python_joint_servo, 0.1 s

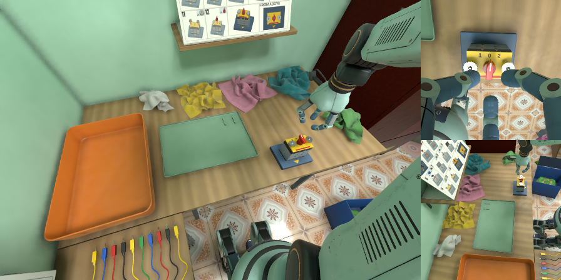R joints 31 0 111 7 55 79, 349 -200 208, 7 -4 -100, -38 -92 1, 28, tips 0 -22 147, 19 11 146, -19 11 147. Torso joints 196. Base. Camera 47 197 633, 55 -10 -83, -18 -98 0
arm.servo_j([0.533, 0.006, 1.943, 0.119, 0.959, 1.375])
arm.gripper.move(0.028)
arm.move_thumb(0.000, -0.022, 0.147)
arm.move_index(0.019, 0.011, 0.146)
arm.move_middle(-0.019, 0.011, 0.147)
torso.move(0.196)
base.move(0.000, 0.000, 0.000)

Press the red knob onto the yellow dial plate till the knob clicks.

arm.servo_j([0.513, 0.016, 1.850, 0.109, 1.041, 1.407])
